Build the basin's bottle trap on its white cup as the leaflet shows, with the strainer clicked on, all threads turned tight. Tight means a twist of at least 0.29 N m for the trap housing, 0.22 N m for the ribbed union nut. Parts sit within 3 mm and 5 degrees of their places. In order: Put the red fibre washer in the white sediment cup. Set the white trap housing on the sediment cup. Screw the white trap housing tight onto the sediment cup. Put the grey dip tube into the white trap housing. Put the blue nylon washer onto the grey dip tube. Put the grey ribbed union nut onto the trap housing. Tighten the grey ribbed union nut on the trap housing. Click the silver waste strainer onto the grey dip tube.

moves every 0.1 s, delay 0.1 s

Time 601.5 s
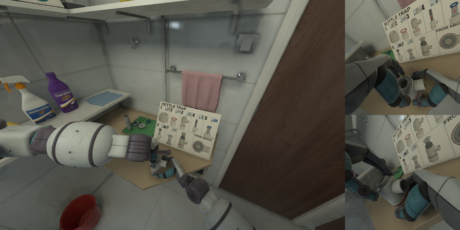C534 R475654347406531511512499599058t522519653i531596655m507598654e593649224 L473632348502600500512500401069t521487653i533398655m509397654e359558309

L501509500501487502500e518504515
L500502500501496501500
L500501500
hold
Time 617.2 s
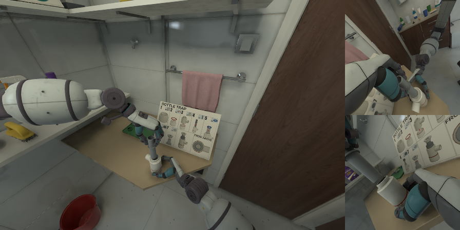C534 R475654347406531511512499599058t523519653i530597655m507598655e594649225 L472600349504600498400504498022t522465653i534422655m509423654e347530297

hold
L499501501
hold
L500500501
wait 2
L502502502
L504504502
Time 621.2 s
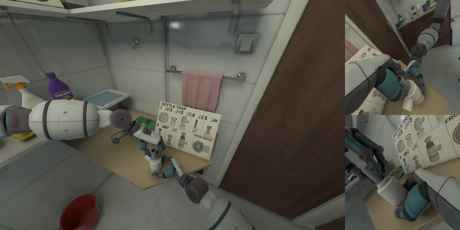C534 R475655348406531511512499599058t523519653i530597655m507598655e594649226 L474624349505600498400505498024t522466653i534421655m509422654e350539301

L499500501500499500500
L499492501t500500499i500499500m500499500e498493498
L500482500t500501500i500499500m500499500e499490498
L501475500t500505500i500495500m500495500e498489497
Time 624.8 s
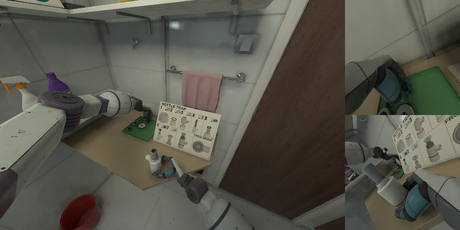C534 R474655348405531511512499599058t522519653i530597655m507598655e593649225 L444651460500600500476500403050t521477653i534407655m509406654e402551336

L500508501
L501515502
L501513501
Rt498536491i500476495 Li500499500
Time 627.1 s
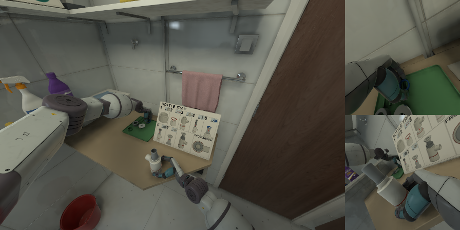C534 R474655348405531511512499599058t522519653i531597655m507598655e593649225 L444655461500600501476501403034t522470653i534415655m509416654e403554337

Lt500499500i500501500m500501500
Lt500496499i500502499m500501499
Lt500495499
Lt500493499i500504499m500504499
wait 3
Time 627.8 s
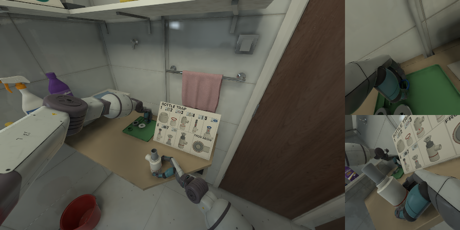C534 R474655348405531511512499599058t522519653i531597655m507598655e593649225 L444654461500600500476500403031t521469653i534417654m509417655e403554337

L500496500
L500488499500501500500
L501474494500505500500e485480497
L503465487500510500500t500497499i499502500m500502500e476474493
Rt499536491 L506460476499512500500t500496499i499503500m500502500
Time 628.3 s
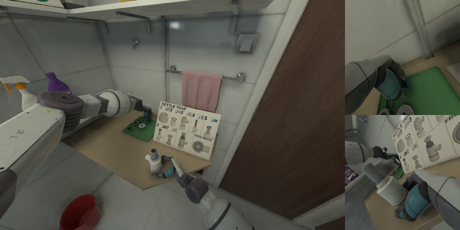C534 R474655347405531511511499599058t522519653i531596655m507598655e593649225 L445646459500600501471501404023t522463652i534420654m509421654e397546335

L506470473499511500500t500501501i500500501m500501501
L503485485t500500502i501502501m500504501
L501498496t500499501i501503500
L501502501t500496500i500505500m500505500
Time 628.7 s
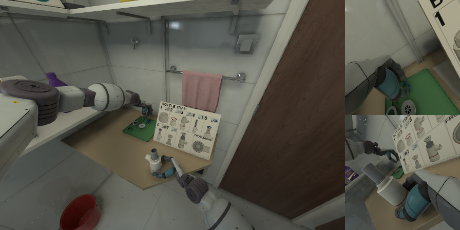C534 R475655348405531511512499599058t522519653i531597655m507598655e593649225 L447636451499600501460501408020t522463653i533421655m509423655e389539332

Lt500495500i500505500m500506500
Lt500495500i500505500m500506500
R500500500500500500500 Lt500496500i500505500m500506500
Lt500495500i500505500m500506500
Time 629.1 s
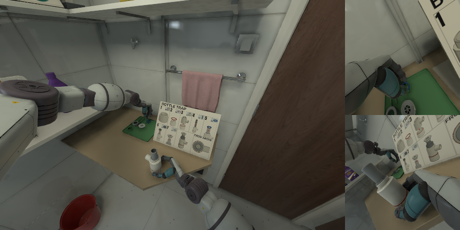C534 R474655347405531511511499599058t522519653i531597655m507598655e593649225 L447636451500600500460500409008t522458653i534427655m509430655e389540332

Lt499495500i500505500
L500500500t499495500i500505500
Lt500495500
Lt500498499i499502499m500501499
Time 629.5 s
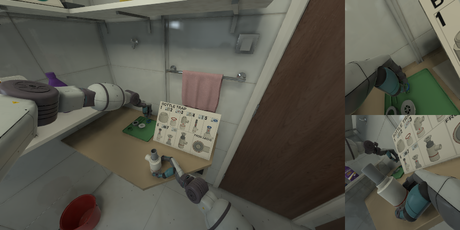C534 R474654347405531511511500599058t521519653i531596655m507598655e593649225 L447636451500600500460500409000t521452653i534433655m509436655e389540331

L499503502500499500500t500503500i500497500m500497500
Rt501536491 L499507505500498500500t500514500i501487501m500487500
L499510506500497500500t500522500i500478500m500483499
L499510507500497500500t500520500i499483500m500478500
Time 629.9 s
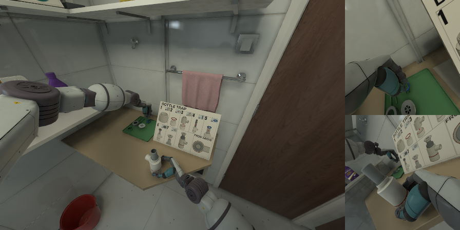C534 R474654347405531511511500599058t521519653i531596655m507598655e593649225 L447637452500600500461500408004t521455653i534431655m509431655e390541332

L498509507500497500500i499486499m500484500
L498509507500496500500i500493500
L498510506500496500500t500502500
L498510506501497501500
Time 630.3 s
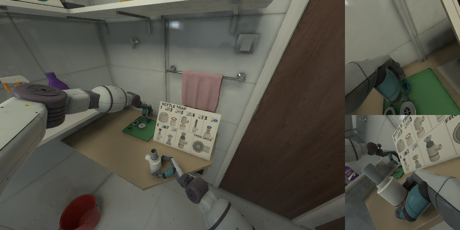C534 R474654347405531511511500599058t521519653i531596655m507598655e593649225 L446641455500600500466500406044t521474653i533410654m509409654e393544333

L498509507501497501500
L498509507500497500500
L499509507500497500500
Rt502536491i498476495 L499510506500497500500
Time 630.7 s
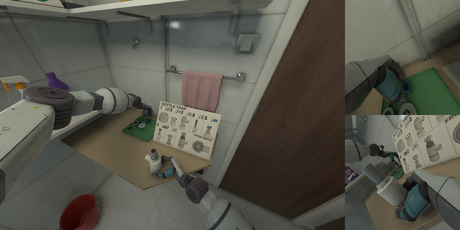C534 R474654347405531511511500599058t521519653i531596655m507598655e593649225 L445645457500600500470500405046t521475653i533409655m509408654e397547335

L498509507501497500500
L498509507501496500500
L499511504
L500513502e508506502
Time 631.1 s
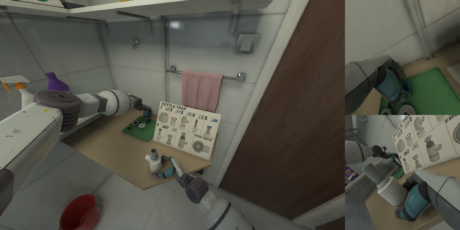C534 R474654347405531511511500599058t522519653i530597655m506598655e593649225 L445649460500600500475500403046t521475653i533409655m509408654e401550336

L499511501
L500505501
L500503499
hold
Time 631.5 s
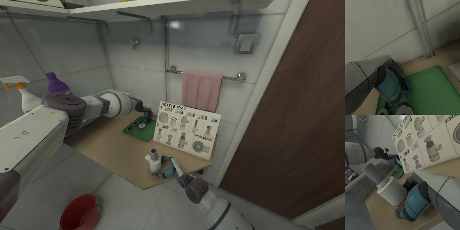C534 R474655347405531511511500599058t522519653i530597655m506598655e593649225 L445653461500600500476500403046t521475653i533409655m509408654e403552336

hold
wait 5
L501500499t500496500i500503500m500502500
Lt500494500i500505500m500505500
L501500500t500494500i500505500
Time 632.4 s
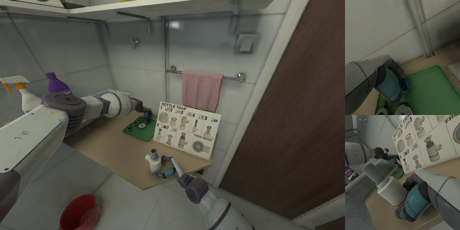C534 R474655347405531511511499599058t522519653i530597655m506598655e593649225 L445653460500600500476500403044t521474653i533410655m509409654e403552336

Lt500495500i500505500m500505500
Lt500496500i500505500m500505500
Lt500496500i500505500m500505500
Lt500496500i500505500m500505500
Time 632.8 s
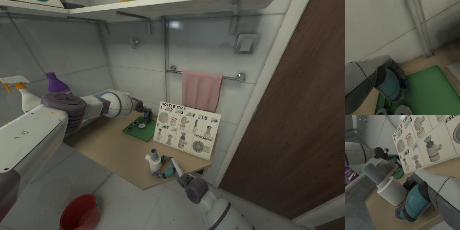C534 R474655347405531511511499599058t522519653i530597655m506598655e593649225 L445653460500600501476501403029t521467653i533418655m509416654e403552336

Lt500496500i500506500m500505500
Lt500501500i500506500m500500499
Li500506500m500499500
Li500507500
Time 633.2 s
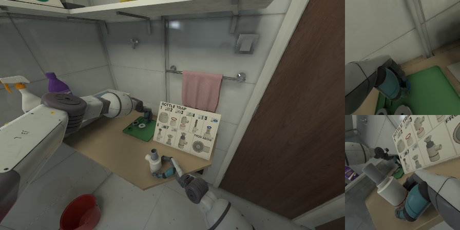C534 R474655347405531511511499599058t522519653i530597655m506598655e593649225 L445653460500600501476501403024t521465654i534423655m509419655e403552337

Li500507499
Li500508499
Li500507500
Lt501495499i499502499m500502499
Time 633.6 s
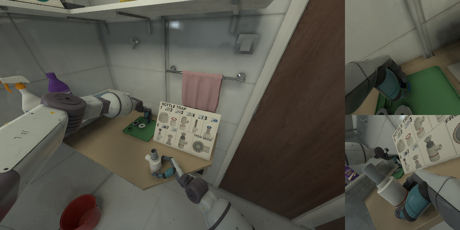C534 R474655347405531511511499599058t522519653i530597655m506598655e593649225 L445653461500600501476501403023t521467654i534430655m509418655e403552337

Lt501492498i499501498m500504498
Lt501488497i499503498m500506498
hold
hold
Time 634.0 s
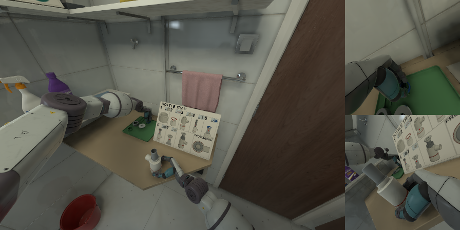C534 R474655347405531511511499599058t522519653i530597655m506598655e593649225 L445653460500600500476501403017t521464653i534430655m509422653e403552337

hold
hold
L499503500502500500500
L499504499504500499500
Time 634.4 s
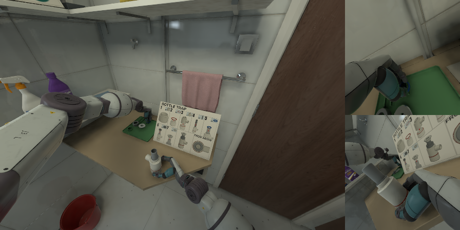C534 R474655347405531511511499599058t522519653i530597655m506598655e593649225 L445653460500600501476501403015t520462652i534430655m509424653e403552337

hold
hold
R500501501
hold
hold
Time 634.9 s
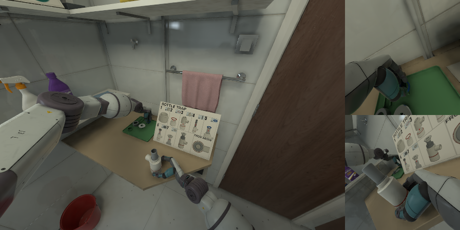C534 R474655347405531511511499599058t522519653i530597655m506598655e593649225 L445653460501600504476504403014t520462652i535430655m509424653e401551336

L500501500
L500497500
L500493500
L500490500
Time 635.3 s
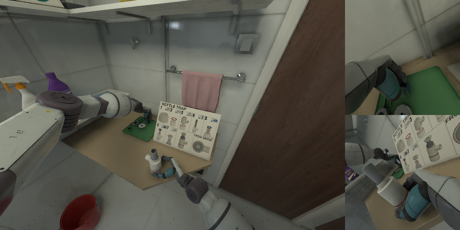C534 R474655347405531511511499599058t522519653i530596655m506598655e593649225 L445652460501600504476504403014t520462652i535429655m509424653e400550336

L500493500
hold
hold
hold
R500502501 L500494500
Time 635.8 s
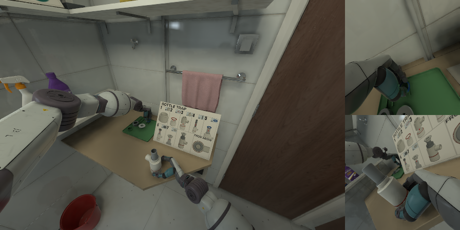C534 R474655347405531511511499599058t522519653i530596655m506598655e593649225 L445650460501600504476504403014t520462652i535429655m509424653e399549336

L500487499500501500500
R500503500500501500500 L502475494500505500500e487482496
L504467486499509500500e478478491
R500504500 L506464474499512500500e469475486
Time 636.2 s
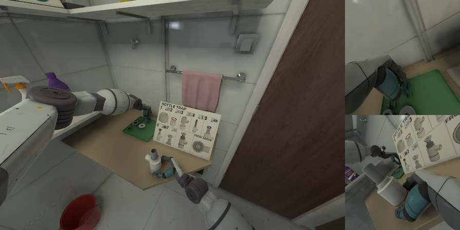C534 R474654347405530512512499599058t522519653i530597655m506598654e592649224 L445642458501600504471504404014t520462652i535429655m509424653e394542334

L509467464499514499500e464477482
L512474458498515499500e465480480
L513478456498515499500e466486479
L514482454498514499500e468490479
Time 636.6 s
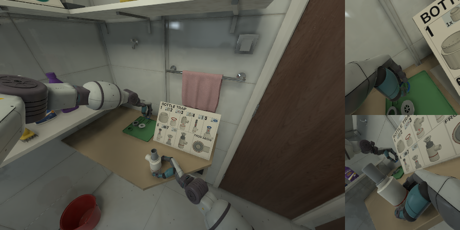C534 R474655347405530512512499599058t522519653i530597655m506598654e592649224 L449630446501600504455504411014t520462652i535429655m509424653e383534328

L514484452498514499500e471492480
L514486451498515500500e473495480
L514487451498515500500e476495481
L514489451497515499500e478498482
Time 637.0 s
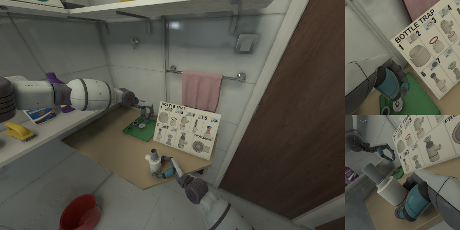C534 R474655347405530512512499599058t523519653i530597655m507598654e592649224 L454622425502600503437504423014t520462652i535429655m509424653e370529320

L514488452497514499500e480499483
L514492451497514499500e481500483
L515490451498515499500e483499484
L514490451498515500500e485500485
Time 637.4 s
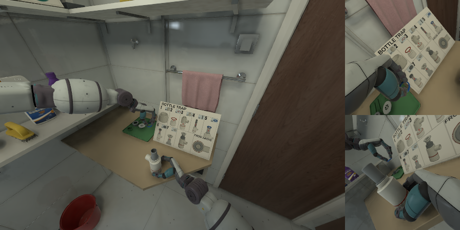C534 R474655347405530512512499599058t523519653i530597655m507598654e592649224 L460617404502600501422502437014t520462652i535429655m509424653e361528312

L514491451498515500500e486500486
L515490452498514499500
L514492450497514500500
L514488451498515500500e490500489
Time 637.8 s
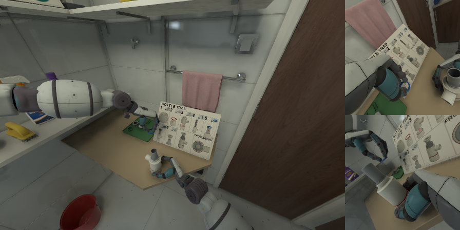C534 R474654347405530512512499599058t523519653i530597655m507598654e592649224 L466613381502600499409502458014t520462652i535429655m509424653e354528304

L514490451498515499500e491499490
L514490451498514499500e494498492
L513490453498514500500
L512493460498513500500
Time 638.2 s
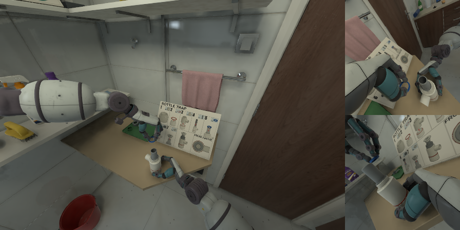C534 R474654347405530512512499599058t523519653i530597655m507598654e592650224 L471608362502600498403501475014t520462652i535429655m509424653e351527301

L509503468497510500500
L505506483498506500500
L502507495
hold
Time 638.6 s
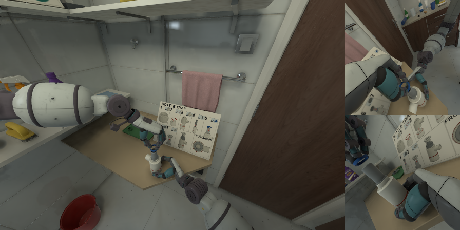C534 R474655347405530512512499599058t523519653i530597655m507598654e592650224 L475608349501600497401501489014t520462652i535429655m509424653e350528300

L500502500
hold
hold
L500501501
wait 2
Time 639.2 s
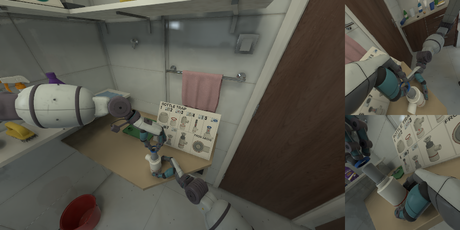C534 R474655347405530512512499599058t523519653i530597655m507598654e592650224 L475609349501600496401501490014t520462652i535429655m509424653e350529301

hold
L497503501500500498500
L495505501501500497500
L496504501
L499501501500500499500
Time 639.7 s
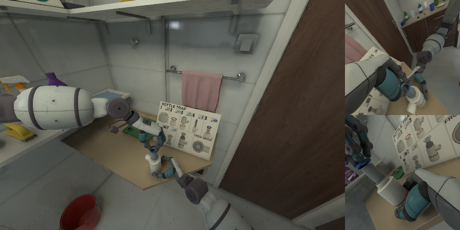C534 R474655347405530512512499599058t523519653i530597655m507598654e592650224 L474610349503600496401503490014t520462652i535429655m509424653e349530299

L501501501
Rt500536491i500476495m499487497
hold
hold
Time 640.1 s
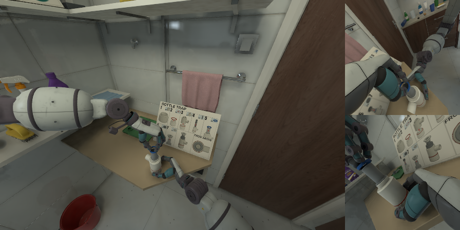C534 R474655347405530512512499599058t523519653i530596655m506598654e592650224 L474611349504600496401504490014t520462652i535429655m509424653e349531299

L500501500
L500502500501500499500
L500504500
L500505500e500499500
L500506500e499499500
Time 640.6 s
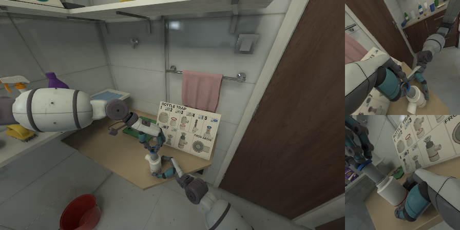C534 R474655347405530512512499599058t523519653i531596655m506598654e592650224 L474611349505600497401505490014t520462652i535429655m509424653e348531299

L500506500
L500507500
R500500500500500500500 L500500501
R500501500
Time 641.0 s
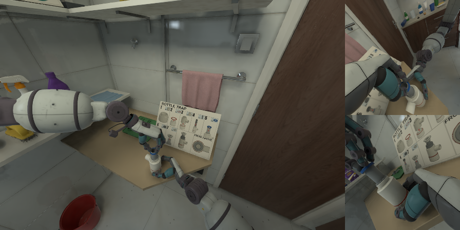C534 R474654347405530512512499599058t523519653i531596655m506598654e592650224 L474613348505600497401505490014t520462652i535429655m509424653e348531299

hold
hold
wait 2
L500501501500499499500
Lt502498500i499500499m500496501
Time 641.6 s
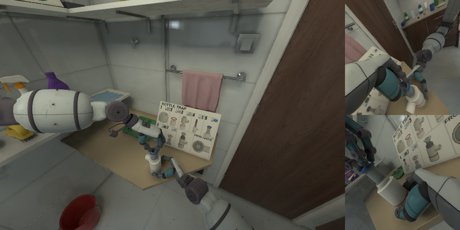C534 R474654347405530512512499599058t522519653i530596655m506598654e592650224 L474613348505600497401505490014t520462652i535429655m509424653e348531298

L500501500500499500500t502510501i500486500m500485502
Lt501521501i500478500m500477502
L500501500500499500500t500523501i499479500m500481501
L500500500500498500500i499483499
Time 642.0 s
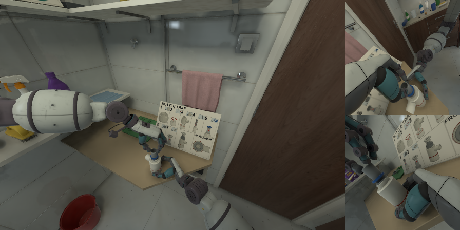C534 R474654347405530512512499599058t522519653i530596655m506598654e592650224 L474613348505600498401505488037t522471653i534417655m509410655e348531298

Lt500506500
L500498500500499500500t500501500
L500489501i500498500
L500477501
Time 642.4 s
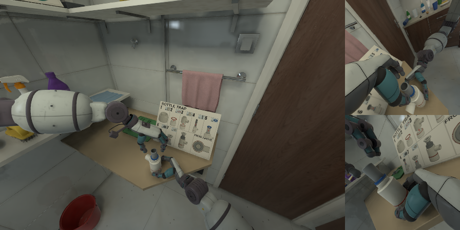C534 R474654347405530512512499599058t522519653i530596655m506598654e592650224 L474613348505600498401505486065t521485653i533400654m509400655e348531298

Rt499536492m501487498 L499467500
L498467502500499500500e498488495
L492482515500493500500e499490496
L485500529499487501500
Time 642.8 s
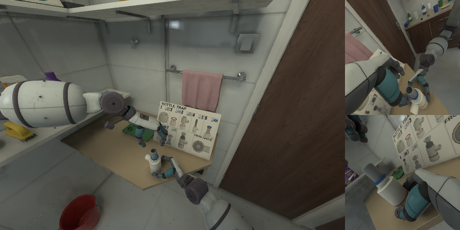C534 R474654347405530512512499599058t522519653i530596655m506598655e592650224 L474600349505600498401505486065t521485653i533400655m509400655e347527296

L479514537499483501500
L478521540500482500500
L478525540500481500500e500503501
L478526540500481501500e504501505
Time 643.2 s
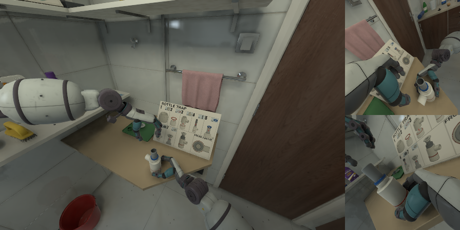C534 R474654347405530512512499599058t522519653i531596655m506598655e592650223 L466604363505600498407504464065t521485653i533400655m509400655e346527295

L478525540501481501500e505501506
L477526540501481501500
L477526540501481501500
L477527540500481501500
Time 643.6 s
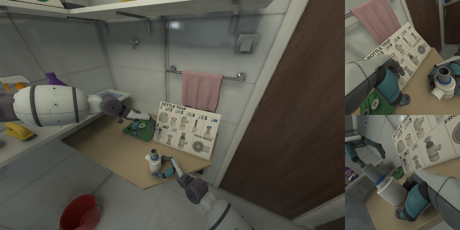C534 R474655347405530512512499599058t522519653i531596655m506598655e592650224 L455617383505600499423503436065t521485653i533400655m509400655e348530299

L477525541500481502500e510502513
L477524542501481502500
L477522542501481501500
L477521542501481501500
